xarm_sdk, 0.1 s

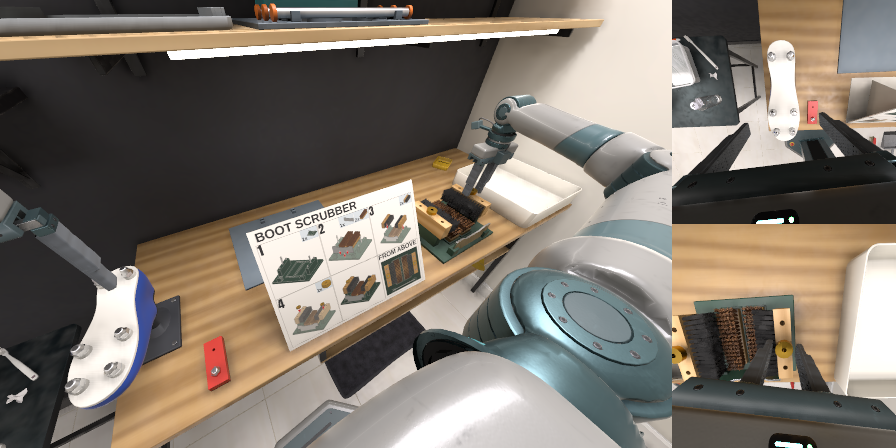R 383 -803 130, 1 1 -100, -27 -96 -1, 42. L 469 200 289, 0 0 -100, 0 -100 0, 128. Base. Camera 122 -49 584, 60 -41 -69, -57 -83 0
right.set_servo_cartesian([383.5, -803.4, 129.7, -179.6, -0.2, -15.5])
right.set_gripper_position(278)
left.set_servo_cartesian([469.0, 200.4, 289.5, -179.9, 0.1, 0.0])
left.set_gripper_position(850)
base.move(0.0, 0.0, 0.0)

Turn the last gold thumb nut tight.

right.set_servo_cartesian([383.9, -803.4, 129.7, -179.7, 0.0, 22.5])
left.set_servo_cartesian([469.1, 200.4, 289.5, -179.9, 0.1, 0.0])
base.move(-0.2, -0.1, 0.0)
